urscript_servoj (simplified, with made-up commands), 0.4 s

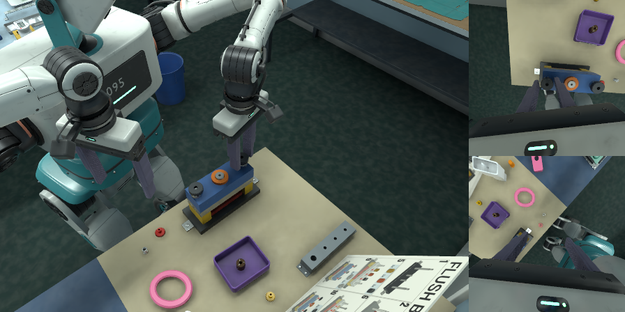R joints 144 40 -106 127 -45 84 154, 277 -134 206, 0 0 -100, -97 -25 0, 100. L joints 116 30 -101 107 112 -86 70, 401 96 129, 0 0 -100, -7 -100 0, 40. Torso joints 237. Base. Camera 677 -333 745, -37 53 -77, 84 55 -2
right: servoj([2.5154, 0.6950, -1.8525, 2.2107, -0.7929, 1.4666, 2.6855])
right: rq_move(56)
left: servoj([2.0244, 0.5230, -1.7586, 1.8682, 1.9582, -1.5071, 1.2226])
left: rq_move(175)
set_torso([0.237])
set_base([0.000, 0.000, 0.0000])

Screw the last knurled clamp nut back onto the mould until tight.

left: servoj([2.1139, 0.5005, -1.8663, 1.8655, 2.0233, -1.4300, 2.1493])
